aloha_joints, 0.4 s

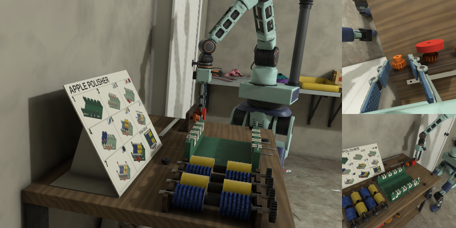R joints 0 29 -31 120 25 36 25, 401 -178 77, 0 0 -100, 96 29 0, 50. Torso joints 367. Base. Camera 1805 445 400, -85 -47 -23, -50 86 7
[-0.003, 0.514, -0.534, 2.099, 0.442, 0.637, 0.437, 0.36, 0.367, 0.000, 0.000, 0.000]

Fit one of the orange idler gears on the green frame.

[-0.008, 0.522, -0.533, 2.105, 0.445, 0.618, 0.440, 0.14, 0.367, 0.000, 0.000, 0.000]
